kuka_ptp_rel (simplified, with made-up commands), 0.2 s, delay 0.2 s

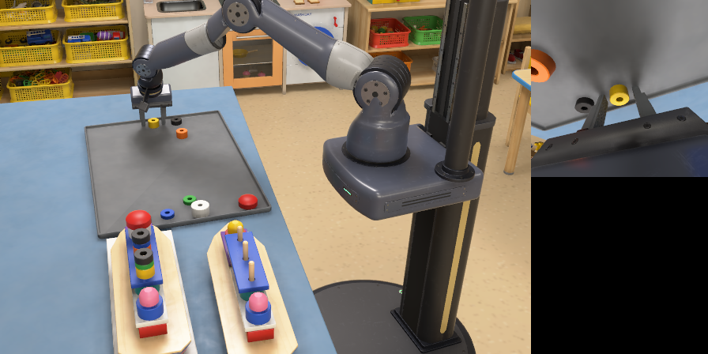R joints 43 73 43 -20 54 -114, 506 -509 24, -5 -34 -94, 99 -15 0, 46. Torso joints 517. Base. Camera 794 1232 865, -29 -81 -51, -94 34 0

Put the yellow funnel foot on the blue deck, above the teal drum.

PTP_REL {A1 -0.06, A2 -0.01, A3 0.06, A4 -0.20, A5 -0.03, A6 0.17}
GRIP(21.0)
